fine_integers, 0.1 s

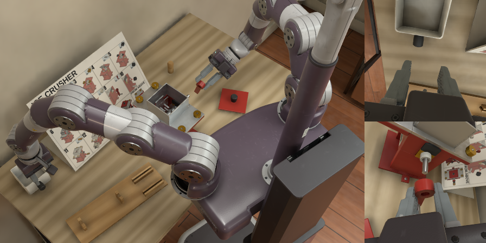R 419 -102 152, 9 81 -58, 69 37 63, 29. L 418 521 121, 0 0 -100, 15 -99 0, 44. Base. Camera -363 520 1364, 47 -32 -83, -57 -82 0
41904,-10181,15218,-10145,-23666,-12780,2860,41813,52083,12149,31285,2344,-42,4371,0,0,0

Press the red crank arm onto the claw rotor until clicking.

41200,-9386,15574,-11778,-20690,-11519,0,41825,52098,12136,31282,2345,-45,4371,0,4,-1
